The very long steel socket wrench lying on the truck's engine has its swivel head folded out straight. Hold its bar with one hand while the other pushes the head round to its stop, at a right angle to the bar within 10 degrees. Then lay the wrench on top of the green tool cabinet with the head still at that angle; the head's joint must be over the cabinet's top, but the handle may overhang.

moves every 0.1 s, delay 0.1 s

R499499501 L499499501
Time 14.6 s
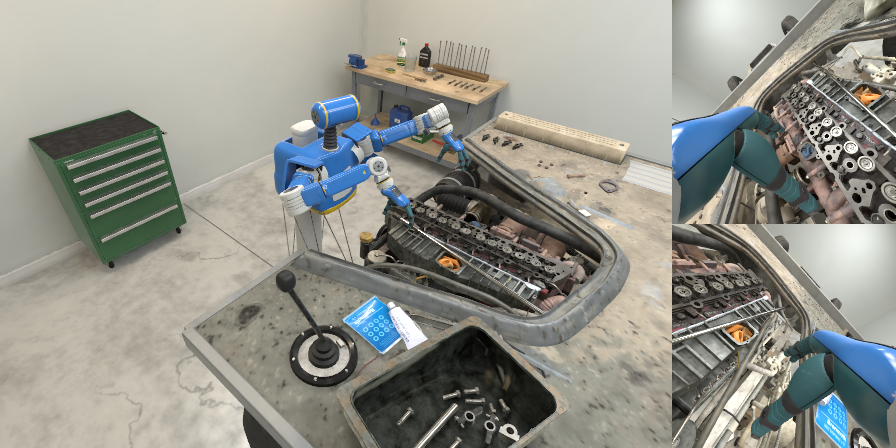C538 R559732553500600500578500437096t515488623i521606624m504606625e461709550 L624715628500600500422500563096t515512623i521394624m504394625e610706717

B500499504
B499498513
B498495527
B498493540
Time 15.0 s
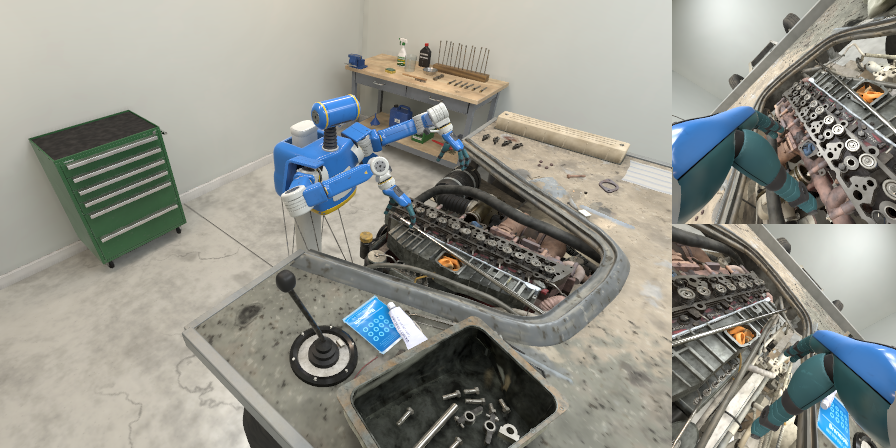C538 R564732556500600500581500441096t515488623i521606624m504606625e465709549 L626715634500600500419500559096t515512623i521394624m504394625e608706721

B498490552
R499498501 L499498501 B497489562
B496488571
B497487576
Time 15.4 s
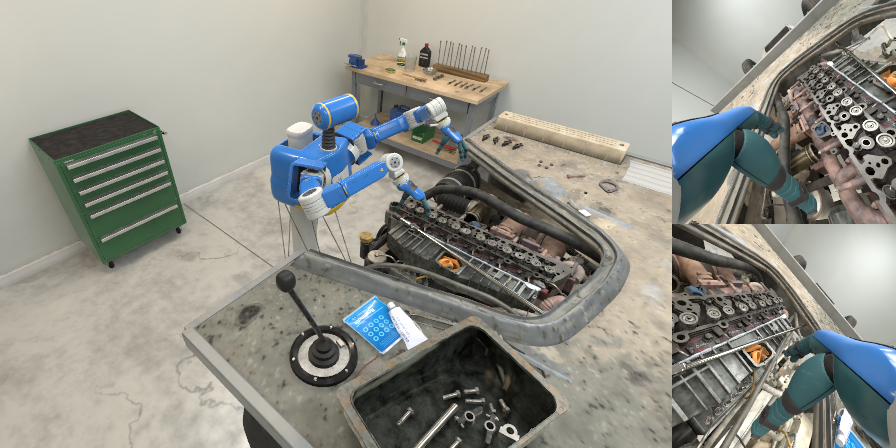C538 R580732568500600500589500455096t515488623i521606624m504606625e485709545 L629715655500600500411500545096t515512623i521394624m504394625e596706739

B497486580
B496486580
B496486578
B497487571
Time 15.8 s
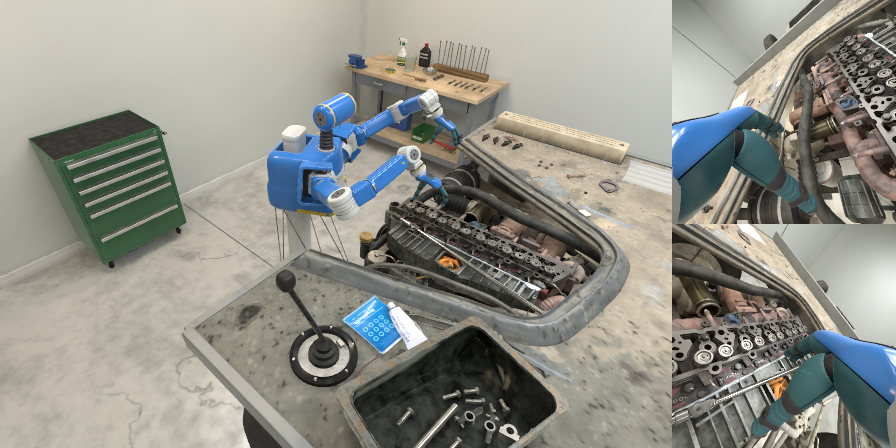C538 R598732589500600500597500476096t515488623i521606624m504606625e511709545 L627715685500600500403500524096t515512623i521394624m504394625e576706759

B497488564
B497491554
B498493543
B499495529
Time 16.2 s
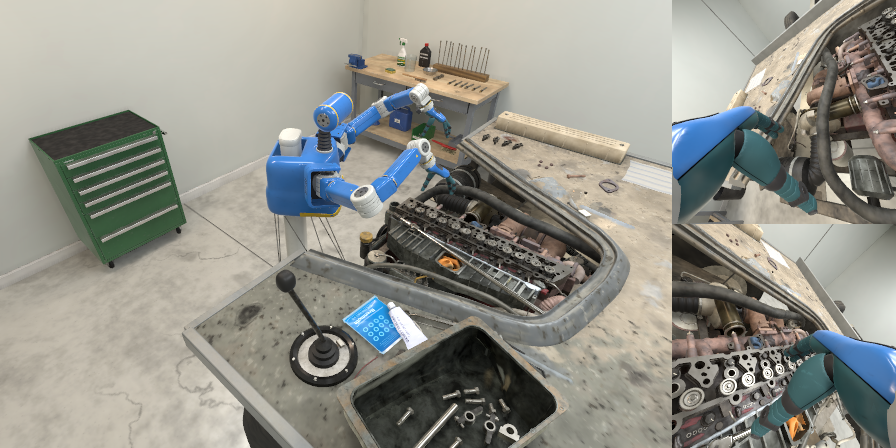C538 R608732606500600500600500492096t515488623i521606624m504606625e530709549 L621715705500600500400500509096t515512623i521394624m504394625e559706770

B499497515
hold
hold
hold
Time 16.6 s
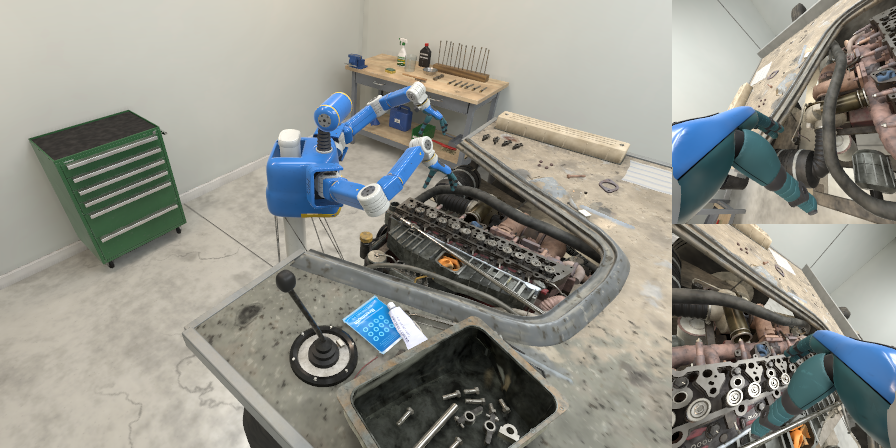C538 R610732609500600500600500494096t515488623i521606624m504606625e533709550 L620715708500600500400500506096t515512623i521394624m504394625e556706772

hold
hold
R501501494499498500500t500508501i500493501m500492500 L496502493500505500500t500492501i500507501m500508500
R504503487499496500500t500512501i500488501m500488500 L492506485500512500500t500489501i500512501m500512500
R508506478499494499500t500513501i500486501m500488500 L488511474500519500500t500487501i500514501m500512500
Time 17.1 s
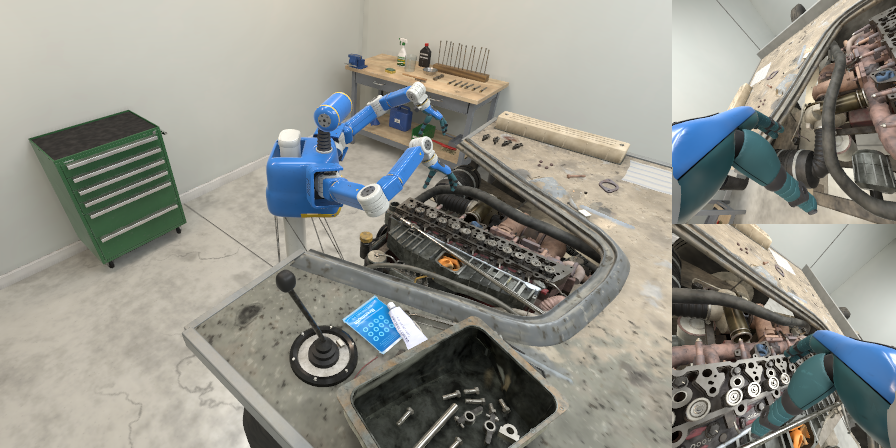C538 R610733607500600499600500496094t515493624i521601625m504602625e531710549 L619715706500600500401500510094t515507624i521399625m504398625e557707772

R510507473499492499500t500512500i500489500m500488500 L486514467500524500500t500488500i500511500m500512500
R511509469498491499500t500512500i500489500m500488500 L484516463500527500500t500488500i500511500m500512500
R511509469498491499500t500512500i500490500m500488500 L484516464499527500500t500488500i500510500m500512500
R511509469498491499500t500512500i500489500m500488500 L484516464499527500500t500488500i500511500m500512500
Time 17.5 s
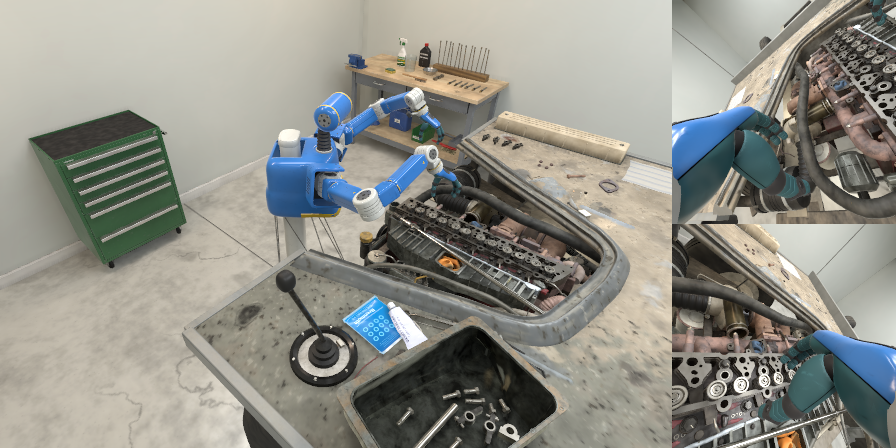C538 R615737594501600497600499509059t515510624i521583626m504584625e527713545 L613723691500600501412500547059t515490624i521417626m504416625e560712770

R511508470498491499500t500511500i500488500m500488500 L484516464499527500500t500489500i500512500m500512500
R511508469497491499500t500509500i500495500m500493500 L484516464500527500500t500491500i500505500m500505500
R511509469497491499500t500502500i500494500m500495500 L484516464500527500500t500498500i500505500m500505500e514513484
R511509469498492499500t500503500m500497500 L485517464500527500500t500497500e514513482
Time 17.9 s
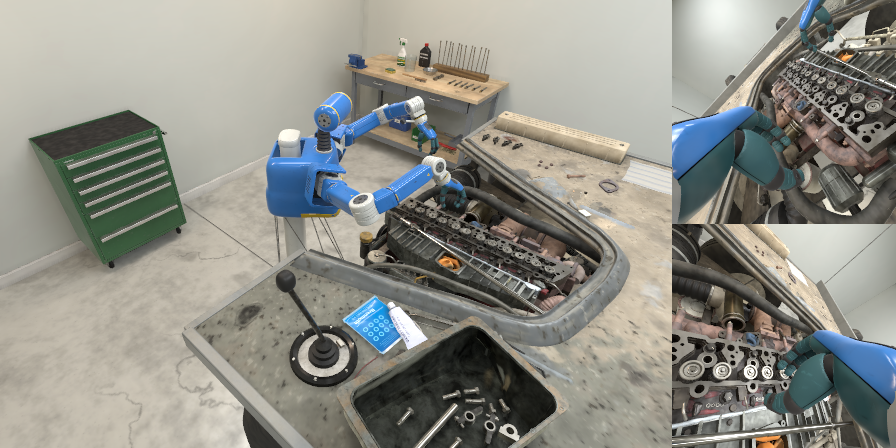C538 R620740583502600494598499520038t515521625i521574626m504573625e524716543 L607729678501600501433500574038t515479625i521426626m504426625e565718765

R511509470498492499500t500502499i500496499 L484516464499527500500t500495499i500506499m500503499
R511509470498491499500t501512498i500492498m500495499 L484516465499527501500t500498500i500501500m500501500
R512508470498491499500t500503500i500498500m500499500e502505500 L484516465499527501500
R512508471498491499500t500498501i500502501e504505501 L485517465500527500500i500498500
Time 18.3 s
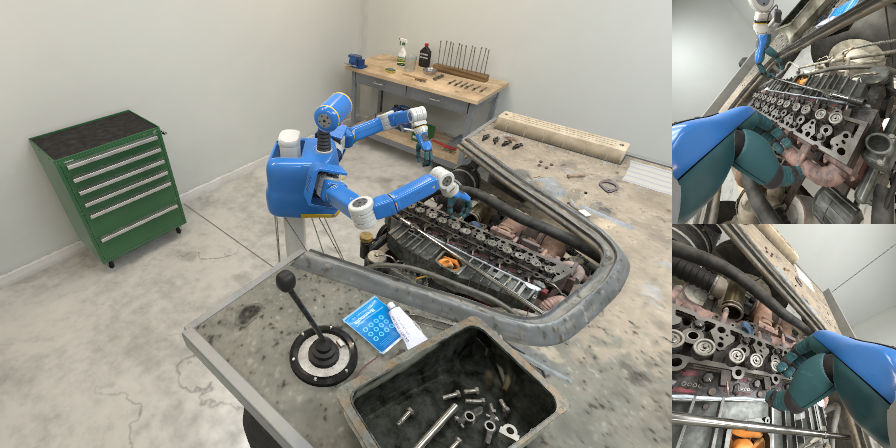C538 R625745570504600492595499532026t516527623i521566624m504569625e524719543 L601736663500600500465500594032t515477624i521430625m504429625e571724755

R511508471497491499500e507507502 L484516464500527500500
R511509470497491499500t500497500m500501500e509509503 L483516465500527500500
R511509470498491499500e513508505 L484516465499527500500
R511509471498492499500 L484516465499526500500
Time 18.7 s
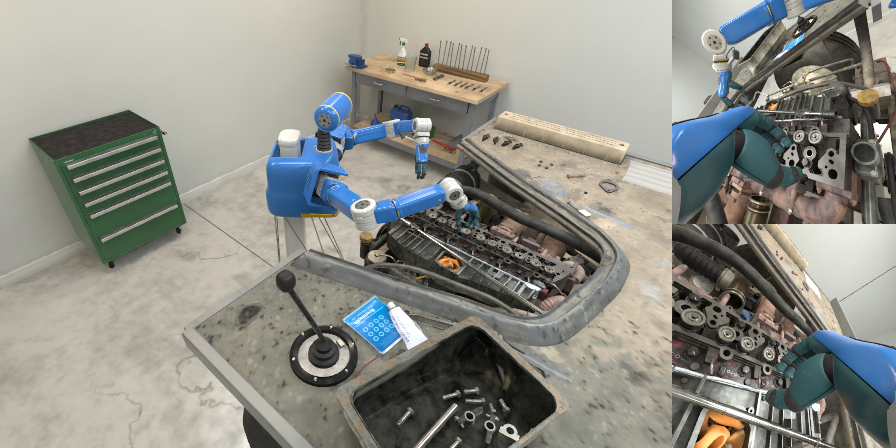C538 R630749557506599490590499544032t515523624i521570626m504570625e527721544 L595743648500600501503499600034t515478625i521429625m504429625e576730741

R510511472497492499500 L484517465500527500500
R510513472497493499500 L484517465500527500500
R510515473498493499500 L483518463500527500500
R510517474498494499500 L481521459499527500500
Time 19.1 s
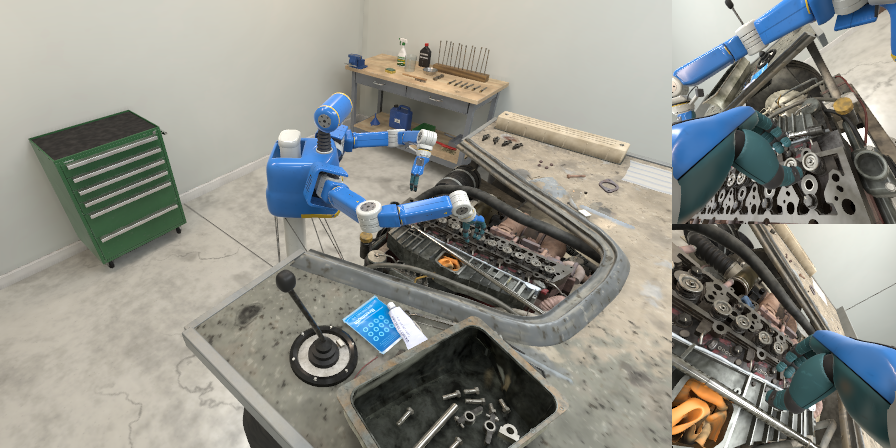C538 R634754545509599488584499554032t515523624i521570626m504570625e533725546 L588751633500600500541500591034t515478625i521429625m504429625e579734723

R509518476498494500500 L481524457499526500500
R507516478498496500500 L482524459500523500500e492504449
R506512483499496499500 L484521465500519499500
R504508488499497499500 L486516474500515499500
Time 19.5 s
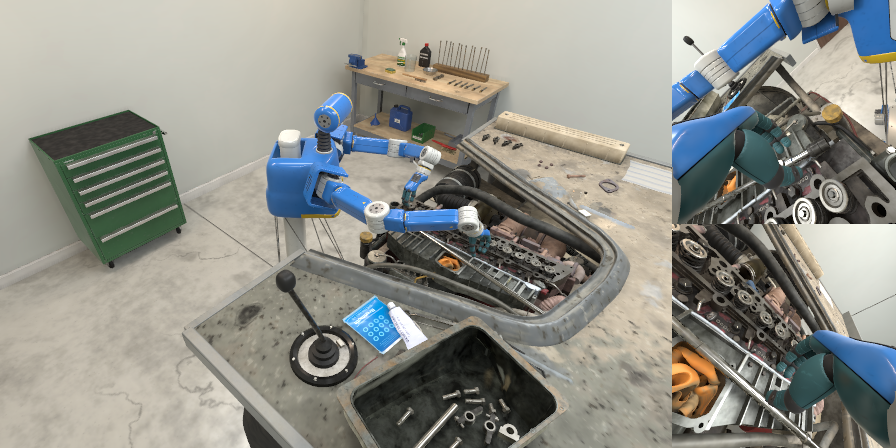C538 R638762534510599487580500560032t515523624i521570626m504570625e541728551 L581761616499600501570500572034t515478625i521429625m504429625e576736703

R502506493 L489511482499511499500
R500502497 L494505491
R499499500499500500500
L499499502500500500500
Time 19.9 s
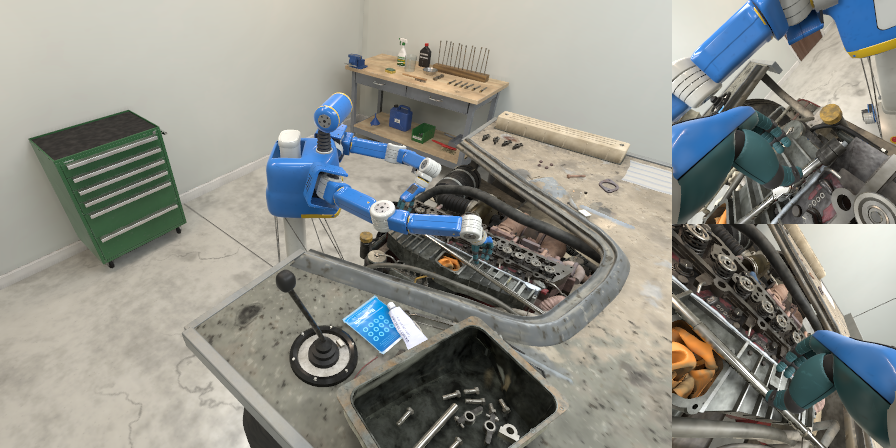C538 R640765530511599487579500562032t515523624i521570626m504570625e545729554 L578765609500600500579500562034t515478625i521429625m504429625e573737696

hold
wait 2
R498498502
L498497502
hold
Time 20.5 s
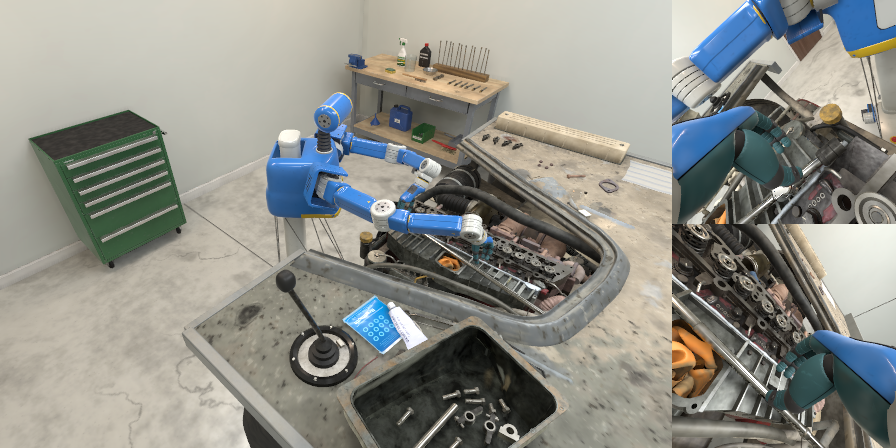C538 R640765531510599486579500562032t515523624i521570626m504570625e545729554 L578765609500600500579500562034t515478625i521429625m504429625e573737696

hold
L499498502
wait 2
R498506504 L500506503
R498514505 L501514504
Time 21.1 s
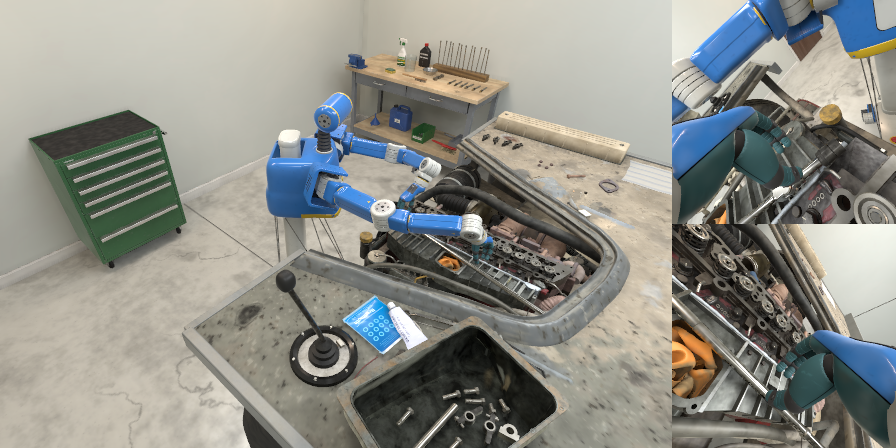C538 R640765531511599486579500562032t515523624i521570626m504570625e544729554 L578765609500600500579500562034t515478625i521429625m504429625e574738696

R498522505 L502522505
R499525505 L502524505499501500500
R499523504 L501522504
R499518503 L500519502
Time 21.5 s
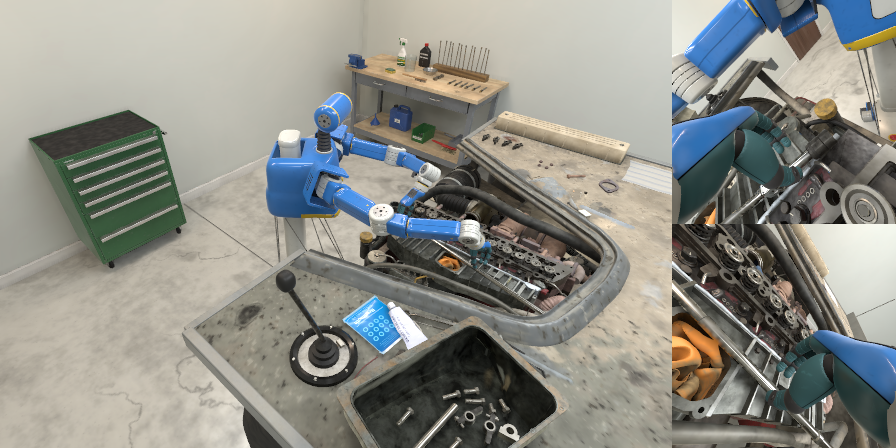C538 R640775532510599486579500562032t515523624i521570626m504570625e542735552 L579774611500600500579500561034t515478625i521429625m504429625e574744698

R498512502 L499513501
R498507502 L499508502
R498502502
hold
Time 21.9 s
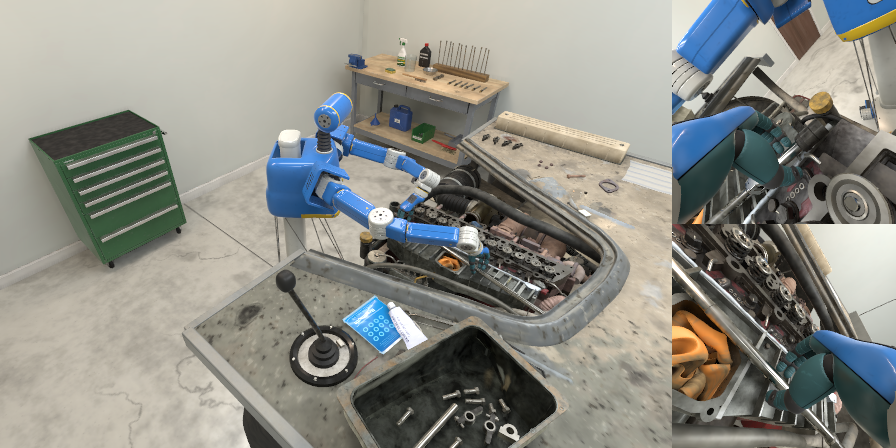C538 R640780532511598486579500562032t515523624i521570626m504570625e542737552 L579780611500600500579500561034t515478625i521429625m504429625e574746698

hold
Ri500501500
hold
R497498503
hold
L498499501
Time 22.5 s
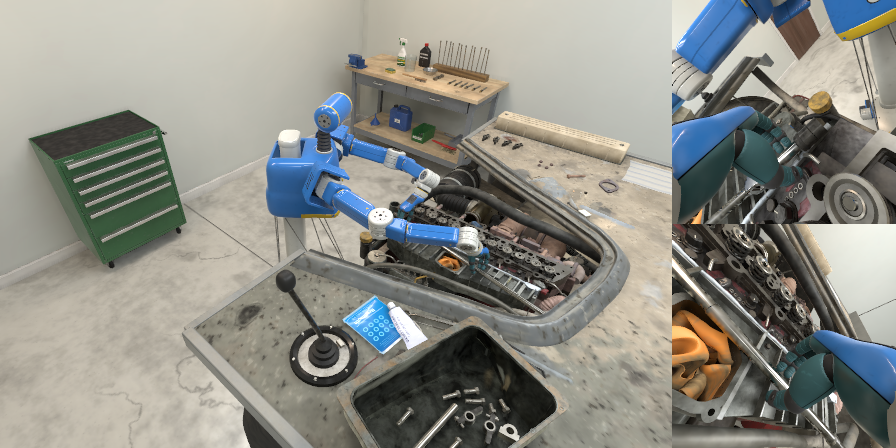C538 R640780533510599486579500562033t515523624i521570626m504570625e541737551 L579780611500600499579500561034t515478625i521429625m504429625e574746698

hold
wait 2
R498498502 L499499501
R498499502 L499500501
R498500501
